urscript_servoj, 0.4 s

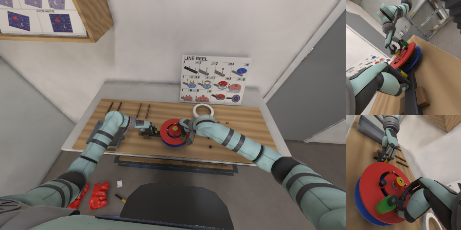R joints 38 29 -54 99 46 -65 42, 446 -14 71, 6 5 -100, 74 67 7, 3, tips 16 28 90, 16 49 91, 6 38 53. L joints 17 24 -11 83 100 -83 -47, 442 162 40, 8 -28 -96, -25 93 -29, 0, tips 12 -40 102, 18 -43 106, 3 -42 104. Torso joints 316. Base. Camera 94 6 658, 61 6 -79, 8 -100 -1
servoj([0.6587, 0.5003, -0.9482, 1.7302, 0.8039, -1.1358, 0.7417]) # right
rq_move(246) # right
set_thumb([0.016, 0.028, 0.090]) # right
set_index([0.016, 0.049, 0.091]) # right
set_middle([0.006, 0.038, 0.053]) # right
servoj([0.3010, 0.4180, -0.1853, 1.4565, 1.7375, -1.4502, -0.8254]) # left
rq_move(255) # left
set_thumb([0.012, -0.040, 0.102]) # left
set_index([0.018, -0.043, 0.106]) # left
set_middle([0.003, -0.042, 0.104]) # left
set_torso([0.316])
set_base([0.000, 0.000, 0.0000])

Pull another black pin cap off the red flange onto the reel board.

servoj([0.6974, 0.5252, -0.9194, 1.8047, 0.8826, -1.2387, 0.7916]) # right
rq_move(255) # right
set_thumb([0.016, 0.032, 0.088]) # right
set_index([0.016, 0.045, 0.089]) # right
servoj([0.3034, 0.4018, -0.1889, 1.4129, 1.7235, -1.4424, -0.8565]) # left
set_thumb([0.013, -0.044, 0.100]) # left
set_index([0.017, -0.035, 0.103]) # left
set_middle([0.004, -0.038, 0.103]) # left
set_torso([0.315])
set_base([0.000, 0.000, -0.0001])
